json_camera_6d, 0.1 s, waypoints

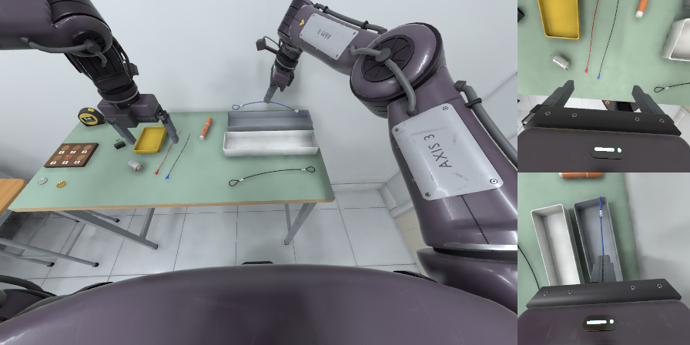R 32 -271 632, -37 50 78, 8 -82 56, 1. L -294 -94 480, 0 56 83, 100 -3 2, 110. Camera 1292, 0 -56 -83
{"right": {"position": [0.032, -0.271, 0.632], "rotation": [-0.925, -0.269, -0.270, 0.076, -0.825, 0.560], "gripper": 0.001}, "left": {"position": [-0.294, -0.094, 0.480], "rotation": [-0.034, -0.825, 0.564, 0.999, -0.028, 0.019], "gripper": 0.110}}

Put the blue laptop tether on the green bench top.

{"right": {"position": [0.033, -0.271, 0.633], "rotation": [-0.924, -0.270, -0.269, 0.077, -0.824, 0.562], "gripper": 0.000}, "left": {"position": [-0.294, -0.093, 0.481], "rotation": [-0.034, -0.826, 0.563, 0.999, -0.027, 0.020], "gripper": 0.110}}
